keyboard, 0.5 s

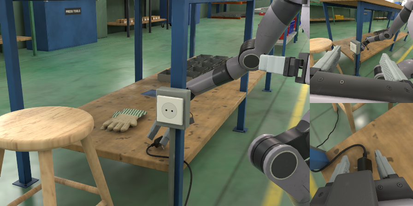R 12 502 1189, -51 74 -43, -64 1 77, 63. L 248 121 642, -34 9 94, 94 11 33, 94. Camera 794, 0 29 96, 100 -1 0

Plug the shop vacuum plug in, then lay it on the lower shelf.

R> d7 r19 w6 z11
